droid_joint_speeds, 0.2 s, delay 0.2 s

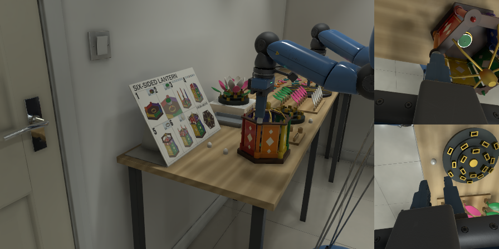R joints 31 -7 118 0 -112 -126, 336 -371 191, 0 1 -100, 100 8 0, 24. L joints -13 -1 110 0 -108 13, 413 136 177, 1 0 -100, 0 -100 0, 0. Torso joints 832. Base. Camera 126 1092 489, 48 -81 -34, -86 -51 0

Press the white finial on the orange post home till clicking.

[0.03, -0.02, 0.02, 0.01, 0.00, -0.02, 0.74, -0.01, 0.03, 0.25, -0.01, -0.27, 0.01, 1.00, 0.001, 0.000, 0.000, 0.00]
